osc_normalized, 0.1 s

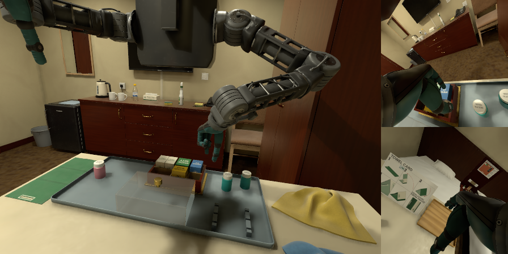R 629 -92 1212, 0 0 -100, 100 0 0, 96, tips 15 -12 123, 21 106 124, 4 106 125, -13 107 122. L 272 200 930, -1 -1 -100, 84 54 -1, 25, tips 15 -18 125, 15 -73 125, 6 -43 74, -10 -40 66. Camera 862 239 1204, -94 -18 -30, -20 98 4

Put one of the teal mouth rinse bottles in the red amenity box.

[0.000, 0.000, 0.000, 0.000, 0.000, 0.000, -1.00, 0.000, 0.000, 0.000, 0.000, 0.000, 0.000, 0.000, 0.000, 0.000, 0.000, 0.000, 0.000, 0.015, 0.095, -0.006, -0.001, 0.000, 0.060, 0.55, -0.001, 0.028, 0.006, -0.001, -0.036, 0.007, 0.000, -0.007, 0.010, 0.000, 0.000, 0.013]
